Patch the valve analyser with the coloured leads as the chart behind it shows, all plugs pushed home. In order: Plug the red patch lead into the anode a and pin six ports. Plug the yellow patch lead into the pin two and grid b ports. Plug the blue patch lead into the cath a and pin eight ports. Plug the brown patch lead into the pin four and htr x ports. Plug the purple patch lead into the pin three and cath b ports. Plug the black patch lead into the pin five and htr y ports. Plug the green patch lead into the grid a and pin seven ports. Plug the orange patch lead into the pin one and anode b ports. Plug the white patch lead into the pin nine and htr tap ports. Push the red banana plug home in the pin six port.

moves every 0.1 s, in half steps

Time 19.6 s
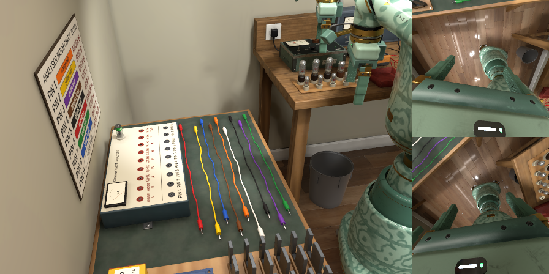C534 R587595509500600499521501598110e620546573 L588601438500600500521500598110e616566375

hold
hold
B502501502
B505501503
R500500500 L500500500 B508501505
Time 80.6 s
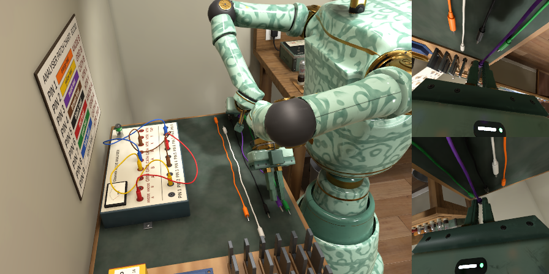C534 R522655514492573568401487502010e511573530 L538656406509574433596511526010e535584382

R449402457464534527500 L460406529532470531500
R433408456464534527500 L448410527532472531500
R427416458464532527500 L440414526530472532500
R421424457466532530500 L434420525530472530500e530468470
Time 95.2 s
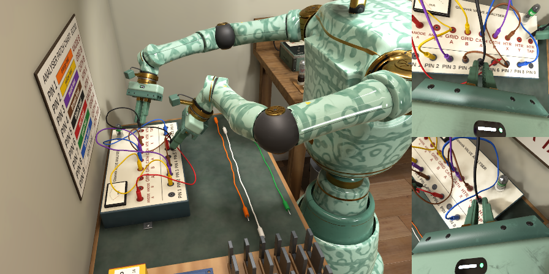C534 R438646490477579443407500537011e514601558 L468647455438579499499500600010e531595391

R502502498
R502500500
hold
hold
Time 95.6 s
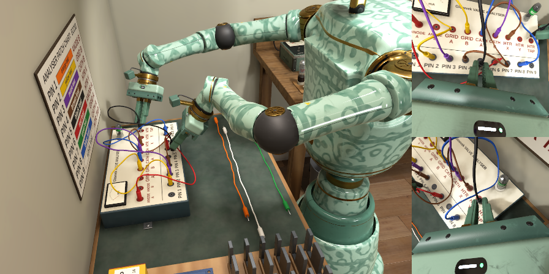C534 R438647490477579443407500537011e514601558 L468648455438579499499500600010e531595391

hold
hold
hold
R500506500498500500500 L502506500
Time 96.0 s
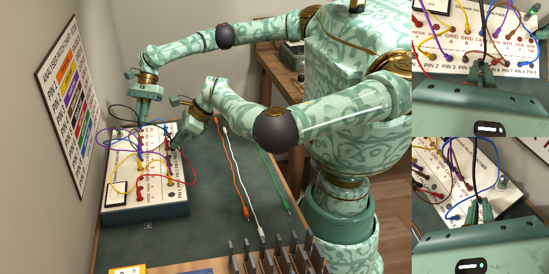C534 R438647490477579443407500537011e514601558 L468648455438579499499500600010e531595391

R500510500496500501500 L500512500
R501508492 L492510501
R502504484 L486504502
R505500480 L483500504
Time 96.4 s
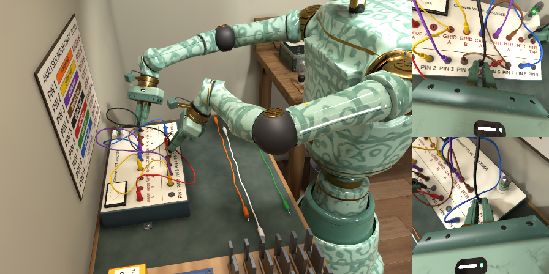C534 R438649488477578441407500537011e514602557 L466650456439579499499500600010e531596392

R504500482 L483500504
R504502488 L489502505
R501508496 L496506501
R500510500 L500508500
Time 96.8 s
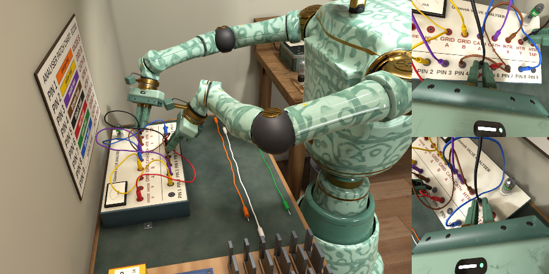C534 R438650486477578442407500537011e514603556 L464651456438579499499500600010e531597394

R502508500 L502508500
hold
hold
hold
R502512500 L502510500
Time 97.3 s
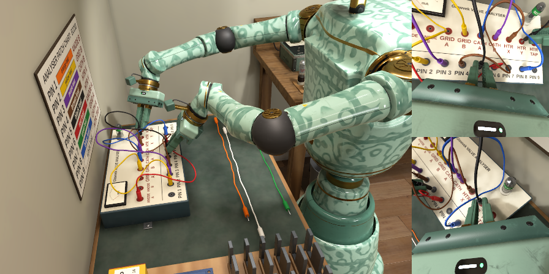C534 R439650486476577441407500538011e514603556 L464652456438578499499500600010e531598394

R502520500 L502520500
R502528500500500498500 L502528500
R502530498 L502528500
R502534498 L500530500
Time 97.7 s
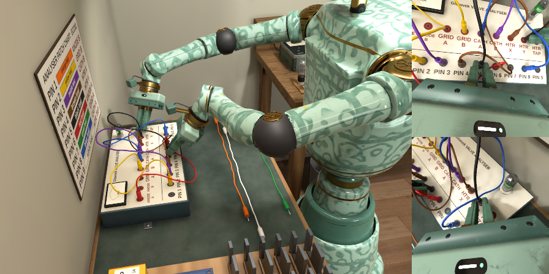C534 R439652486475576440407500538011e514605555 L464654456437577499499500600010e531600394

R502536498 L500528500
L500528500
hold
R502516500 L500516500e497496504
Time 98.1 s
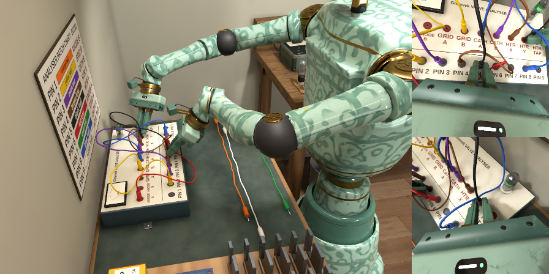C534 R439653486475576440408499538011e514606555 L464655456436577499499500600010e531601394

R502506500 L500506500
R502500500 L500500500
R502496498 L502496500
hold
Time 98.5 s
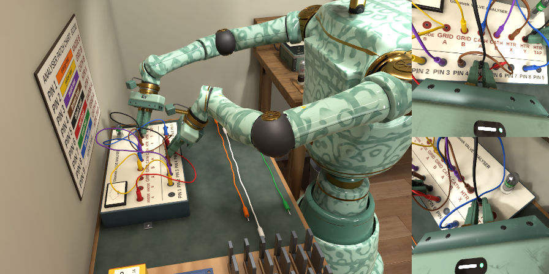C534 R438653486476577441407501538010e514605555 L464655456438578499499500600010e531599394

hold
hold
R502496500500500500510 L502496500500500500510
R502496500500500500507 L502496500500500500507
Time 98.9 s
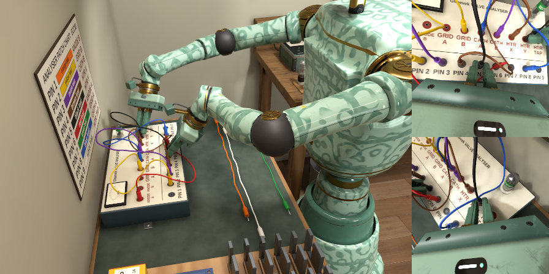C534 R438653486477578442407501538012e514605555 L464655456438579499499500600020e531599394

hold
R502500500
R503492506 L506492499
R510476517 L520476501
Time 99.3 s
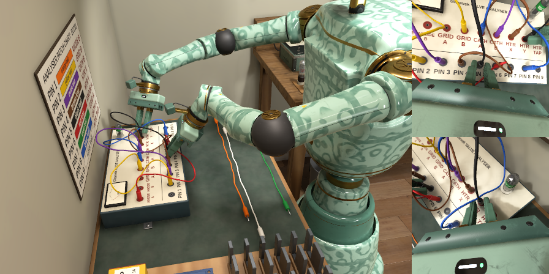C534 R439653487477578442407501538017e514605556 L465654456439579499499500600017e531598394

R515448536504498499500e506464541 L538448501496504497500
R523418556514496498500e506440547 L555420499489510488500
R528394560527494498500e503420537 L559398496481518479500
R531384551537490495500e500410512 L555388494474526470500
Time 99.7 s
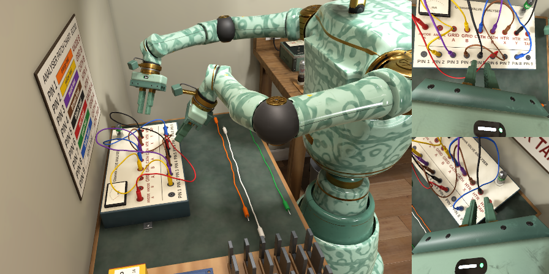C534 R443637496478583449406498535017e515594564 L474639456444583498506507600017e531587391

R545388543541488494500e498408500 L557390486468530465500
R567404540544488492500 L562400474469530463500
R593426541546488492500 L576418460469532463500
R616454540547488494500 L590446446469532463500
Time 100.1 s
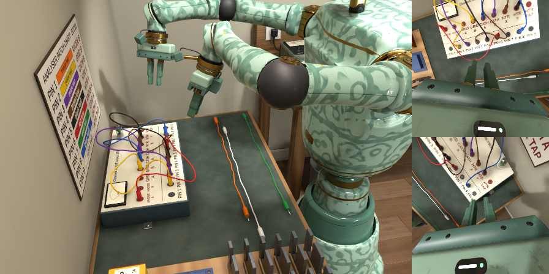C534 R456617505485596475404492526017e517576567 L488618451465593489532523592017e534568391

R630478538547488492504 L600472435467532463504
R632498538547488492500 L602494431467530463500
R630516540547488492500 L602514431467530461500
R626528538548488490500 L600528435467530463500
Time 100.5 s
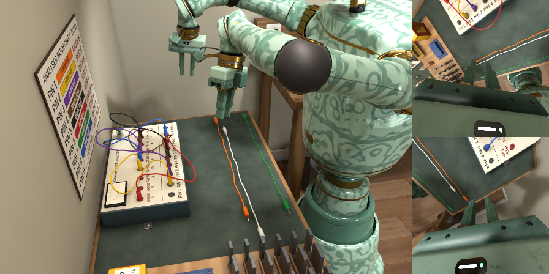C534 R483616513489599507402488514021e523566574 L509616438486595473558530575021e540558385

R622540537548488490500 L595542438467530463500e506500489
R618552537546488492500 L591556442467530463500
R610566535546488492500 L584568447467530463500
R602576536546490492500 L579578454467530463500
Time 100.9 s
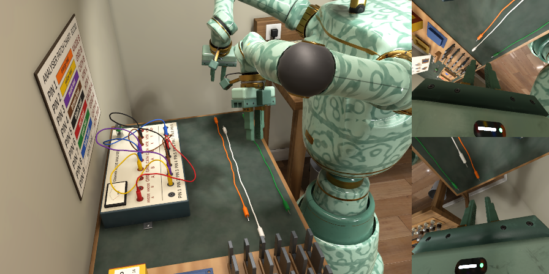C534 R508627521491592538401489502021e523560569 L528627426501588452581528552021e539560384

R590584535546490492500 L572586460469530463500
R582592532546488492500 L566592463469532463500e463572535
R571598526544488492500 L559598470469532463500
R560602522544490492500 L550604477471530464500
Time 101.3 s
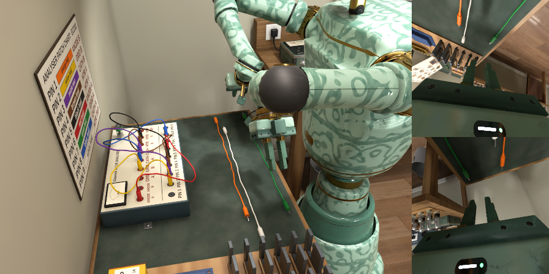C534 R525647527491575566401495491021e514566549 L542647418510573432595513527021e532574392

R544588518535492495500 L534588485476524470500
R525560510521494497500 L519560491484516482500e490564531
R510534503508496499500 L508534497493508493500
R504518501 L504518501
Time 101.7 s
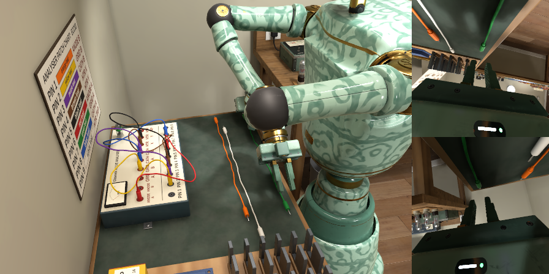C534 R531661530489561578401500486021e510578533 L547661415511561422599500514021e529588400

R502510500 L502510500
R500504498
hold
hold
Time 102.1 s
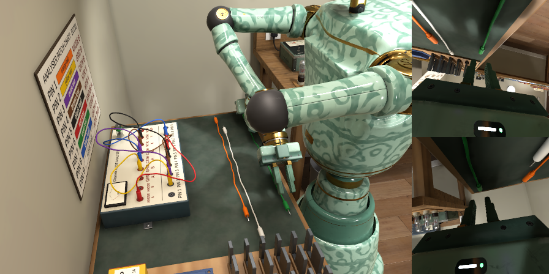C534 R531663530489562578401500486021e510580533 L547662415511561422599500514021e529589400

hold
hold
R497516506500502500500e499520510 L499518496
R495532509e496534518 L497534490
R495536509500502500500 L497536490
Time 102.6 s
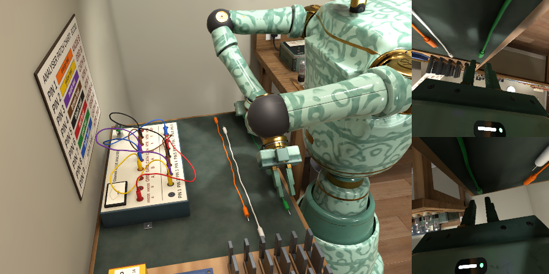C534 R530666531490562578401500487021e510583535 L546666414511561422599500514021e529592399

R497532508 L501530494
R501524504 L503524496
R504516503 L502518498
R500508498 L500508500
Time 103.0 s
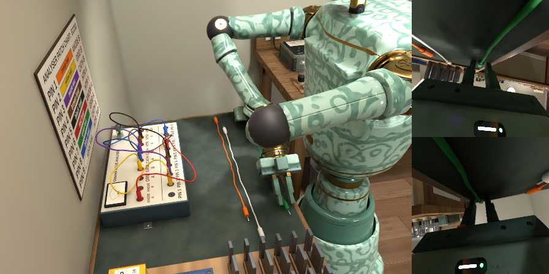C534 R530671532490562578401500487021e510588535 L546671413511561422599500514021e529597399

R500504498 L500504500
hold
R500504498498500498479 L500504500502500500479
hold
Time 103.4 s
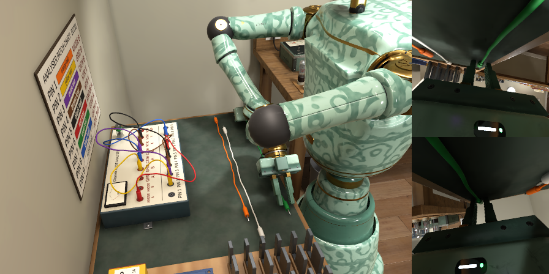C534 R529672532490561578401500487011e510588535 L546671413511561422599500514020e529597399

hold
hold
hold
hold
R505484495496502499500 L497484506504500503500
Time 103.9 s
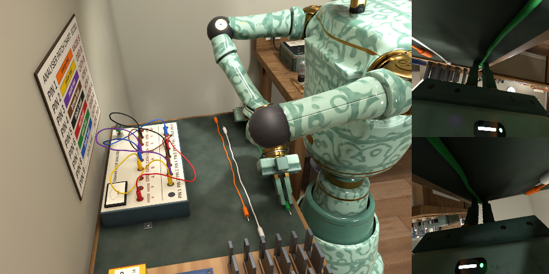C534 R529672532489561578401499487011e510588535 L547671413511561422599500514010e529597399

R506460489492506503500 L492460511508500503500e500468488
R497428477480516513500 L483426520519496507500e507438465
R488408468469526522500 L470402526531492510500e516418442
R475400462464532525500 L452392526539490513500e528418425
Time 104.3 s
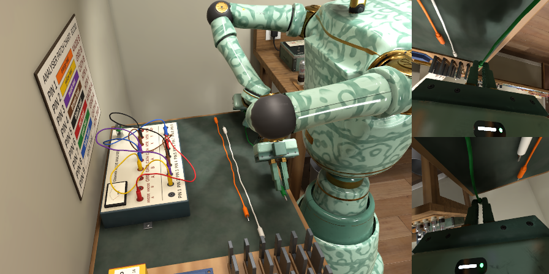C534 R529661528491569572400493495011e511574541 L544661416510570429599502516010e531585392

R463404461464532525500 L436398522541492514500e537438420
R449408461462530525500 L421406515539492513500
R441412460462530527500 L412410512539492513500
R435416461462532527500e536456561 L404416511541490514500
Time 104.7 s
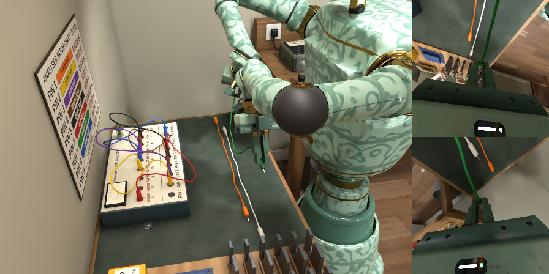C534 R519639519490587549406475525011e518557555 L527638421505589456597506524010e539575377

R429420460462532527500e531472555 L398420510542492514500
R427428458462530525500 L394430510540492516500
R423434455462530525500 L389436511540490516500e504528488
R416440450462530527500 L383442512542490516500
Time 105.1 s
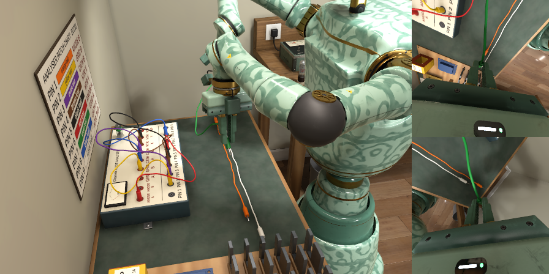C534 R504623510483595527420471553011e524553564 L505622423497599484594508532010e543577371

R412448448462530527500 L377452513542492516500
R409460443462530527500 L373464517542492516500
R408472439462530527500 L372476523542490516500
R406486435462530529500 L369488524544490516500
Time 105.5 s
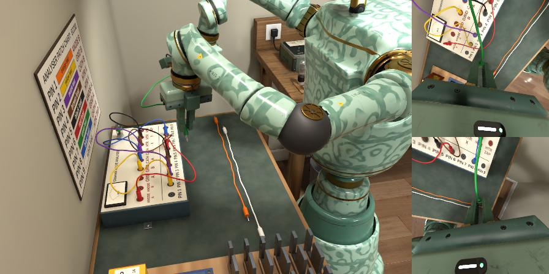C534 R485614498469595506440476576011e523554564 L479613426487598514591506540010e538585376

R407498431462530529500 L367500526544490516500
R409514431460530529500 L369516526542490516500
R418534436462528527500 L383536526540490518500
R444570456464526525500 L419572519536490515500
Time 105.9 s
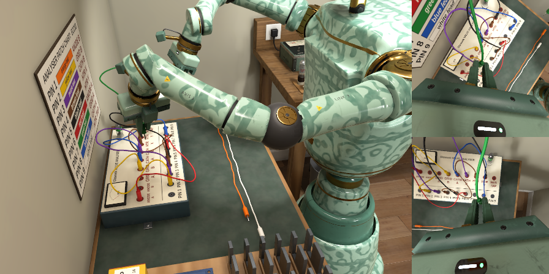C534 R466616484451586489463490592011e517561557 L453615431476588542588502547010e532591390

R473602476471522522500 L456606510531490512500
R493620489482512514500 L483624504519494509500
R503616494 L495620503
R506590499 L500592502
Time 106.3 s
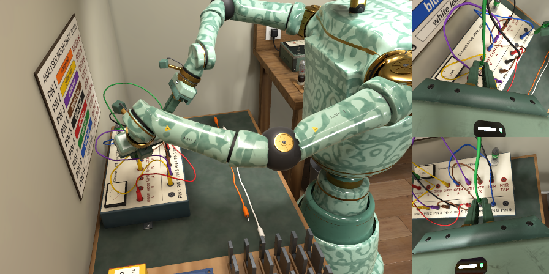C534 R461638480441579484473500596010e513576557 L446638433469579553586500551010e534607391

R506558501 L502558502
R506528501 L504528501
R504514501 L504514501
R502506500500500500500 L502506500
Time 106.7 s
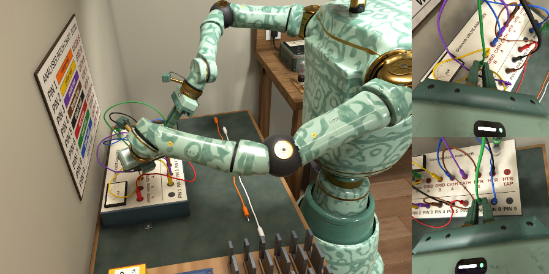C534 R462646480441579483473500596011e513581556 L446647433469579553586500551010e535611392

hold
hold
hold
hold
